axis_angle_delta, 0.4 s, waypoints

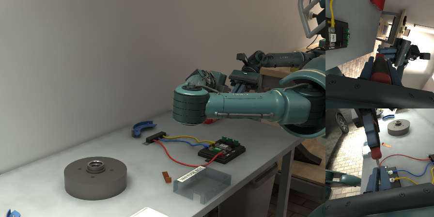R 397 -52 210, -1 84 -54, 100 0 -1, 6. L 396 15 236, 1 -91 -41, -1 -41 91, 30. Base. Camera -286 1294 652, 57 -76 -31, -80 -60 2

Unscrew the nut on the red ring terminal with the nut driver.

right position: 0.0 0.0 0.0; rotation: -0.45 -0.85 -0.26 0.3; gripper: 2.4
left position: 0.0 0.0 0.0; rotation: 0.01 -0.20 -0.98 0.2; gripper: 0.0
base: 0.0 -0.1 0.0
